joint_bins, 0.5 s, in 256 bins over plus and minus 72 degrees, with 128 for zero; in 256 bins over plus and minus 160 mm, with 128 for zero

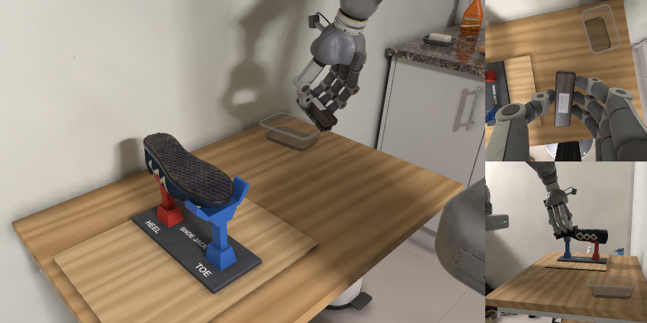R joints 66 27 67 124 -55 37 119, 576 -56 239, 35 2 -94, -12 -99 -6, 28, tips 0 -30 175, 30 22 178, 0 21 178, -30 21 178. Torso joints 782. Base. Camera -43 613 588, 70 -52 -49, -60 -80 -1

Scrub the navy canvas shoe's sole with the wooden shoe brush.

117 154 113 101 114 129 106 22 128 128 128 128 128 128 128 128 128 128 128 128 128 128 128 128
